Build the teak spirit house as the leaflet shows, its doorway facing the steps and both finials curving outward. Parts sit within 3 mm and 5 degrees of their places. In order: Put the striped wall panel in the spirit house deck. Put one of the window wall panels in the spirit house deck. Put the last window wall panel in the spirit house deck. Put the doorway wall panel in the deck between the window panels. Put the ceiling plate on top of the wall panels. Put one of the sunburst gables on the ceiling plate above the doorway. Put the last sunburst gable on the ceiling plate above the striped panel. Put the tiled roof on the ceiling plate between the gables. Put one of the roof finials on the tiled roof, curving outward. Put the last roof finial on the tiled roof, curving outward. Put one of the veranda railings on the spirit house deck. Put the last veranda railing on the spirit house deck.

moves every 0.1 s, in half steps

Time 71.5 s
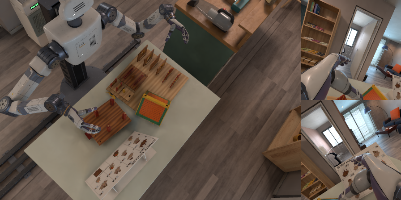C567 R472810348594530518523487404096t515488623i521606624m504606625r487607622l472604602e352846371 L579814479487536408411537528096t515512623i521394624m504394625r487393622l472396602e525878540

hold
R500498500 L500498500
R500490500e500492500 L500492500e500492500
R500482500e500482500 L500482500e500482500
R500474500e500472500 L500472500e498472501
R500466500e501466502 L500466500e498464501
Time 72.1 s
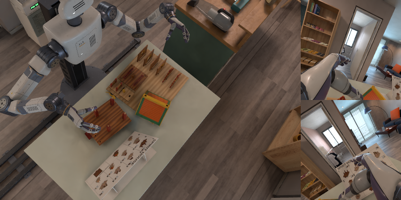C567 R472807348594530518523487404096t515488623i521606624m504606625r487607622l472604602e352842371 L580810479487536408411537528096t515512623i521394624m504394625r487393622l472396602e525875540

R500456500e500458500 L500458500e500458500
R500450500e499450498 L500450500e504454501
R500446500e501446496 L500446500e509450501
R500452500e499452498 L500452500e504454501
R500458500e500458500 L500458500e500458500
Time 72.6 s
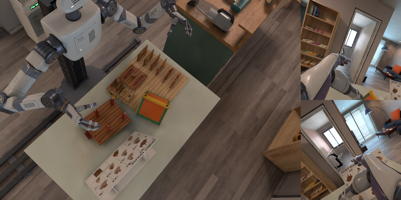C567 R472794348594530518523486404096t515488623i521606624m504606625r487607622l472604602e352829371 L580797479487536408411537528096t515512623i521394624m504394625r487393622l472396602e526863540

R500460500e500460500 L500458500e498460501
R500458500e500458500 L500458500e500458500
R500456500e500456500 L500456500e500458500
R500458500e500458500 L500458500e499458498
R500456500e500458500 L500456500e500458500
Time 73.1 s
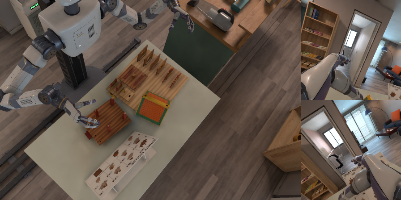C567 R472783348594530518523486404096t515488623i521606624m504606625r487607622l472604602e352818370 L580786479487536408411537528096t515512623i521394624m504394625r487393622l472396602e526851540

R500458500e500460500 L500458500e500458500
R500458500e500458500 L500458500e498458501
R500460500e500458500 L500460500e498458501
R500458500e500458500 L500458500e498458501
R500456500e500456500 L500456500e500456500
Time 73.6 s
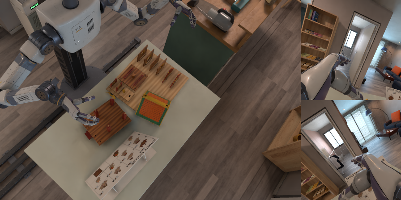C567 R472772348594530518523487404096t515488623i521606624m504606625r487607622l472604602e352807371 L580775479487536408411537528096t515512623i521394624m504394625r487393622l472396602e526840540

R500456500e500456500 L500456500e502456499
R500458500e500458500 L500458500e500458500
R500458500e500458500 L500458500e500458500
R500460500e501460502 L500460500e497460499
R500456500e500456500 L500456500e499456498
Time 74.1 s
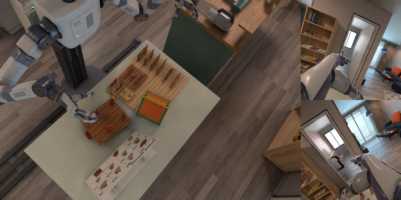C567 R472760348594530518523487404096t515488623i521606624m504606625r487607622l472604602e352796371 L580764479487536408411537528096t515512623i521394624m504394625r487393622l472396602e526829540

R500456500e500456500 L498456501e500456500
R500458500e500458500 L498456501e500458500
R500460500e500460500 L500460500e498458501
R500456500e500458500 L502458499e500458500
R500456500e500456500 L500456500e500456500
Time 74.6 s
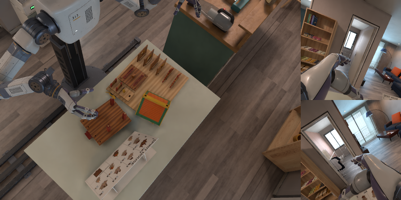C567 R472749348594530518523487404096t515488623i521606624m504606625r487607622l472604602e352785371 L580753479486536408411537528096t515512623i521394624m504394625r487393622l472396602e526818540

R500458500e500458500 L500458500e500458500
R500466500e499464503 L500464500e496462499
R500472500e500472506 L500472500e491468497
R500482500e499480504 L500482500e493478498
R500490500 L500492500e497490499
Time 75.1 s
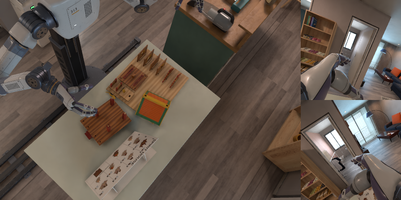C567 R472741348594530518523487404096t515488623i521606624m504606625r487607622l472604602e352776371 L579744479487536408412538528096t515512623i521394624m504394625r487393622l472396602e525809539

hold
hold
hold
hold
hold
B500496500
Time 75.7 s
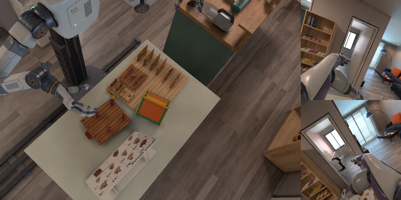C567 R472740348594530518523487404096t515488623i521606624m504606625r487607622l472604602e352775371 L579744479486536408411537528096t515512623i521394624m504394625r487393622l472396602e525809539

B500487500
B500475500
B500463501
L490494488 B500452501
B500445501
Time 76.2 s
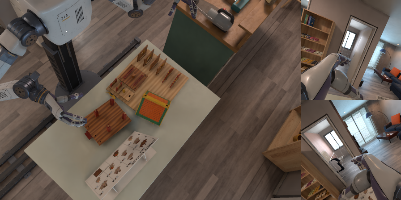C567 R461740335594530518523486404096t515488623i521606624m504606625r487607622l472604602e342775360 L568744466487536408411537527096t515512623i521394624m504394625r487393622l472396602e515808528

B500440501
B500436501
B500434501
B500436501
B499440501
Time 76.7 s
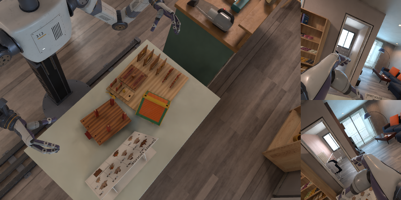C567 R441740311594530519523487404096t515488623i521606624m504606625r487607622l472604602e320775333 L548744442487536408411537527096t515512623i521394624m504394625r487393622l472396602e493808502

B499446500
B500454500
B500464501
B500475501
B500486500
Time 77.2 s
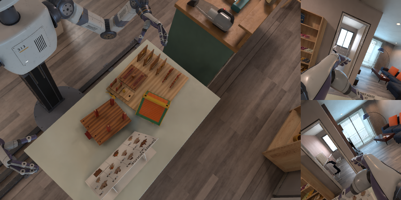C567 R425740292594530519524487404096t515488623i521606624m504606625r487607622l472604602e306775316 L532743423487536408411538527096t515512623i521394624m504394625r487393622l472396602e477808485

hold
hold
hold
hold
hold
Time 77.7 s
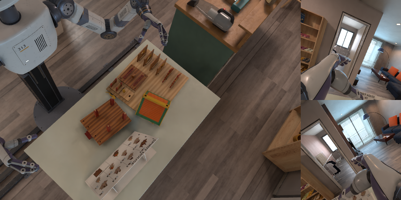C567 R426740293594530519524486404096t515488623i521606624m504606625r487607622l472604602e305775315 L532744424487536408411537527096t515512623i521394624m504394625r487393622l472396602e477808484

hold
hold
hold
hold
hold
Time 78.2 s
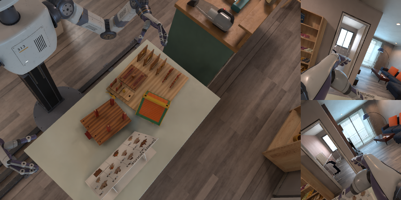C567 R425740293594530519524486404096t515488623i521606624m504606625r487607622l472604602e305775315 L532744424487536408411537527096t515512623i521394624m504394625r487393622l472396602e477808484

hold
Lr500502500
Li501500500m501500500r500520501l501508504
Li502500500m502500500r501551487l503537506
Li502500500r502562458l507561486
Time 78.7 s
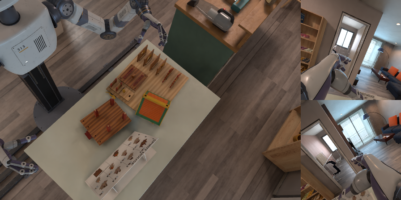C567 R425740293594530519524487404096t515488623i521606624m504606625r487607622l472604602e305775315 L532744424487536408411537527096t515512623i522395624m505394625r488432616l474421609e477808484

Lr502542447l506553460
Lr502515463l505526456
Lr501501486l501504474
Ll500500492
L500502500t500495501i500507501m500506500r500499496l500500495
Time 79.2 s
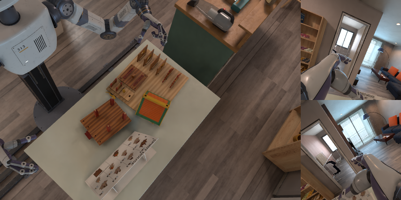C567 R425740293594530519524487404096t515488623i521606624m504606625r487607622l472604602e305775315 L532744424487536408411537527096t515512623i523395624m506394625r490460569l479461564e477808484

L502512506506500498500t500488501i500515501m500512500
L506524511512502498500t500487501i501514501m500512500
L510542520520502496500t500487500i501511500m500512500
L512556525527502493500t500488500i500511500m500512500
L516570531533504492500t500487500i500511500m500512500
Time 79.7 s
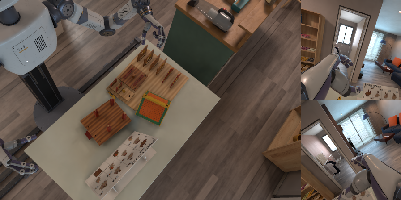C567 R425740293594530519524487404096t515488623i521606624m504606625r487607622l472604602e305775315 L534754428487551415413536534062t515492624i524416626m506414625r490459566l479461560e475808489

L517576533537504492500t500487500i500511500m500512500
L517580533537504492500t500489500i500512500m501512500
L516578531539504492500t500490500i500512500m501512500
L516580531539504492500t500491500i500506500m500505500
L516578531537504490500t500498500i500504500m500505500
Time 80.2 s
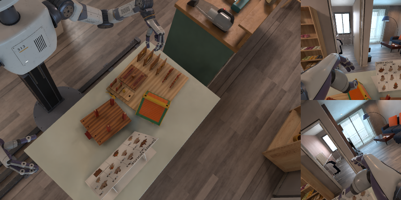C567 R425740293594530519524487404096t515488623i521606624m504606625r487607622l472604602e305775315 L538776438489578438417528549031t515476624i524431626m506429625r490459566l479461560e472805500

L515580533537504490500t500497500m500503500
L515578533537502490500t500497499i500503499m500503499
L516580531539502490500t501485497i499508498m499507498r500500498l500499498
L515580529536504489500t500499500i500499500m500501500r500501500l500499500
L514580531536504489500e480500517
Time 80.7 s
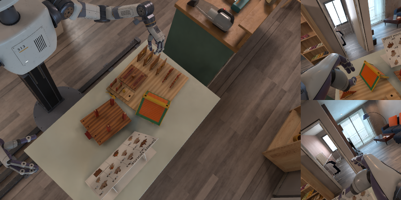C567 R425740293594530519524487404096t515488623i521606624m504606625r487607622l472604602e305775315 L543798447496594467421517559019t515469623i523436625m506435625r490460565l479461559e467804507

L514584531538502486500r500500501l500500501
L513582529538502486500
L513582529535504485500
L514582531535504485500
L514582531534504483500
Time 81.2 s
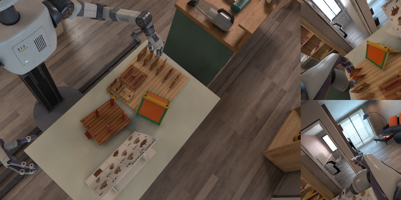C567 R425740293594530519524487404096t515488623i521606624m504606625r487607622l472604602e305775315 L547820457508600499425507565026t515474624i524433625m506433625r490460566l478461560e461804511

L514582531534504483500
L513584529534504483500
L513584529534504483500
L512586532534504483500
L512584532534502483500
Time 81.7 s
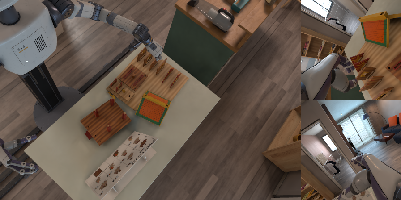C567 R425740293594530519524487404096t515488623i521606624m504606625r487607622l472604602e305775315 L551842466523593529428497569026t515474624i524432625m506433625r490460566l478461560e456806513

L512584530533502483500
L513580527531504484500
L512576525527504485500
L510558520518502490500
L506540513509502495500
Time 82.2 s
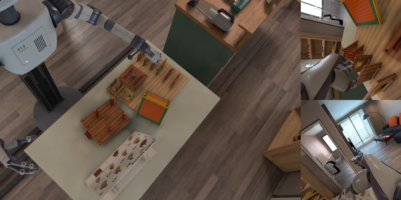C567 R425740293594530519524487404096t515488623i521606624m504606625r487607622l472604602e305775315 L555860473534581548428489569026t515474624i524432625m506433625r490460566l478461560e452810509

L504520507503500497500
L501506502501500497500
L500500500
hold
L500502500
L503510501
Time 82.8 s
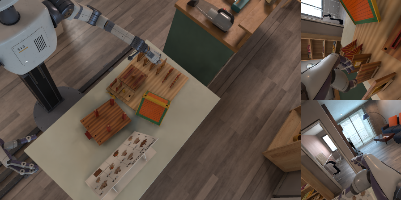C567 R425740293594530519524487404096t515488623i521606624m504606625r487607622l472604602e305775315 L555862474536580549429490569026t515474624i524432625m506433625r490460566l478461560e451811509

L504522505
L506530506
L507532508
L507530508
L504526507
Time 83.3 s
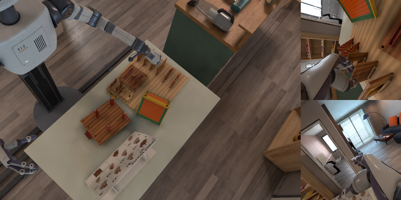C567 R425740293594530519524487404096t515488623i521606624m504606625r487607622l472604602e305775315 L556869476535580549428489569026t515474624i524432625m506433625r490460566l478461560e452812507

L501514504
L501504502
hold
hold
Lt500490500i498504500m498506500
Lt501488499i498508498m498509497
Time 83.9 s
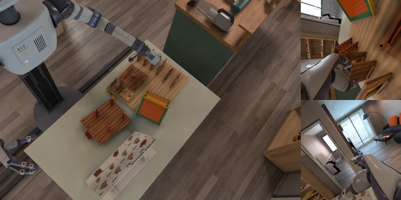C567 R425740293594530519524487404096t515488623i521606624m504606625r487607622l472604602e305775315 L557871476535580549429490569023t515472624i523433626m506434625r490460566l478461560e452812506

Lt501487499i498508498m498509497
Lt502486498i499508498m499509496
Lt502490498i499507499m500508497
Lt502489497i500507499m500508497
Lt502484494i500508497m501508496
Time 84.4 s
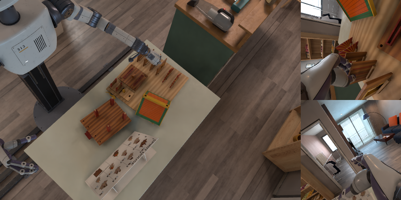C567 R425740293594530519524487404096t515488623i521606624m504606625r487607622l472604602e305775315 L557871476535580549429490569001t517460624i521442624m504445622r490460566l478461560e452812506

Lt502480492m501509495
Lt502478491
Lt501477490
Lt501476489
hold
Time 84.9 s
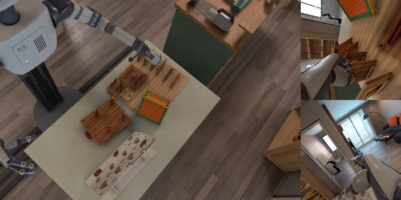C567 R425740293594530519524487404096t515488623i521606624m504606625r487607622l472604602e305775315 L557871476535580549429489569000t517458624i522442624m505444622r490460566l478461560e452812506

L500498500
L500484500
L499468496500502500500
L488456481500512500500
L473454460500522500500
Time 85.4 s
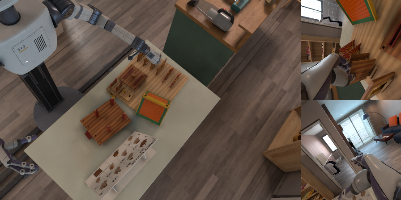C567 R425740293594530519524487404096t515488623i521606624m504606625r487607622l472604602e305775315 L555864474538580547433489573000t517458624i522441624m505444622r490460566l478461560e452810509

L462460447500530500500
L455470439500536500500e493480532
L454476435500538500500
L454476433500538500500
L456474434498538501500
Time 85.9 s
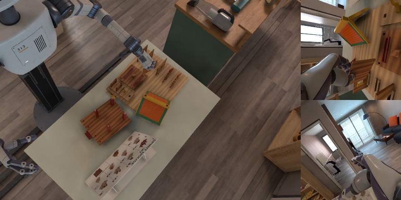C567 R425740293594530519524487404096t515488623i521606624m504606625r487607622l472604602e305775315 L544856456552579532459489591000t517458624i522441624m505444622r490460566l478461560e451804518

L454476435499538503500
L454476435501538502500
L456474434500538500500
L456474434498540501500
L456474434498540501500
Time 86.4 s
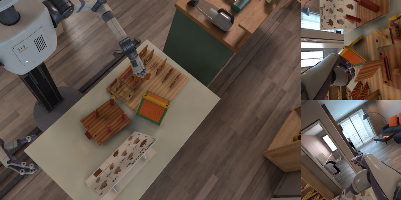C567 R425740293594530519524487404096t515488623i521606624m504606625r487607622l472604602e305775315 L532849439559580513493489599000t517450621i522442624m505449619r490460566l478461560e458796523

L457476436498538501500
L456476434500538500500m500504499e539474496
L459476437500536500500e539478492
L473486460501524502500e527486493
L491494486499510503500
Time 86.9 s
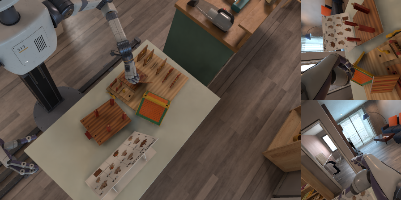C567 R425740293594530519524487404096t515488623i521606624m504606625r487607622l472604602e305775315 L523844424560580496521489597000t517449620i523441624m505451620r490460566l478461560e467789522

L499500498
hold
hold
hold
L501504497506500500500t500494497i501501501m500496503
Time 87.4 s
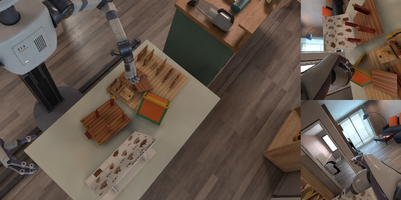C567 R425740293594530519524487404096t515488623i521606624m504606625r487607622l472604602e305775315 L523844424560580496522489597000t517449620i523441624m505451620r490460566l478461560e468789522

L501512496513502500500t498525504i501492502m501482506
L501520489521502500500i501493501
L502528487527502500500
L503532484534502500500t500508501m501496501
L503536482536504501500m501499500
